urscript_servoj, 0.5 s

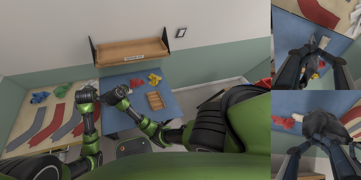R joints -43 5 121 -51 -103 -87, 489 14 1035, 47 20 -86, -46 89 -5, 0, tips 0 -8 145, 12 2 147, -12 3 147. L joints -8 -3 132 -12 -81 -157, 493 182 1015, 17 -9 -98, 95 28 14, 0, tips 0 7 143, 12 -3 144, -12 -1 145. Torso joints 678. Base. Camera 100 -15 1669, 51 -12 -85, -23 -97 0
servoj([-0.7545, 0.0929, 2.1196, -0.8858, -1.7953, -1.5109]) # right
rq_move(255) # right
set_thumb([0.000, -0.008, 0.145]) # right
set_index([0.012, 0.002, 0.147]) # right
set_middle([-0.012, 0.003, 0.147]) # right
servoj([-0.1313, -0.0575, 2.2970, -0.2127, -1.4149, -2.7480]) # left
rq_move(255) # left
set_thumb([0.000, 0.007, 0.143]) # left
set_index([0.012, -0.003, 0.144]) # left
set_middle([-0.012, -0.001, 0.145]) # left
set_torso([0.678])
set_base([0.000, 0.000, 0.0000])

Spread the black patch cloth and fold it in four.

servoj([-0.7378, 0.1105, 2.1033, -0.8795, -1.7824, -1.5212]) # right
set_thumb([0.000, 0.021, 0.128]) # right
set_index([0.012, -0.020, 0.134]) # right
set_middle([-0.012, -0.021, 0.134]) # right
servoj([-0.1295, -0.0291, 2.2728, -0.2127, -1.4166, -2.7491]) # left
set_thumb([0.000, -0.015, 0.130]) # left
set_index([0.012, 0.013, 0.135]) # left
set_middle([-0.012, 0.017, 0.135]) # left
